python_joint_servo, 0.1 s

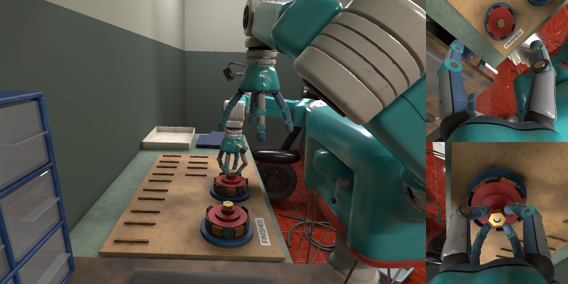R joints 83 60 -65 124 95 -91 106, 382 -183 859, 0 1 -100, 91 -41 0, 37, tips 0 -25 123, 26 0 123, 0 25 123, -26 0 123. L joints 122 52 -67 103 -54 102 -6, 353 103 1092, 0 0 -100, 0 -100 0, 126, tips 0 73 123, 73 0 123, 0 -73 123, -73 0 123. Torso joints 312. Base. Camera 435 631 1223, 2 -95 -31, -100 -3 2
right.servo_j([1.456, 1.043, -1.142, 2.160, 1.655, -1.591, 1.851])
right.gripper.move(0.037)
right.move_thumb(0.000, -0.025, 0.123)
right.move_index(0.026, 0.000, 0.123)
right.move_middle(0.000, 0.025, 0.123)
right.move_ring(-0.026, 0.000, 0.123)
left.servo_j([2.127, 0.906, -1.170, 1.790, -0.936, 1.786, -0.103])
left.gripper.move(0.126)
left.move_thumb(0.000, 0.073, 0.123)
left.move_index(0.073, 0.000, 0.123)
left.move_middle(0.000, -0.073, 0.123)
left.move_ring(-0.073, 0.000, 0.123)
torso.move(0.312)
base.move(0.000, 0.000, 0.000)

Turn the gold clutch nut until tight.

right.servo_j([1.446, 1.035, -1.126, 2.162, 1.649, -1.610, 1.404])
right.move_thumb(0.000, -0.025, 0.122)
right.move_middle(0.000, 0.026, 0.122)
right.move_ring(-0.026, 0.000, 0.124)
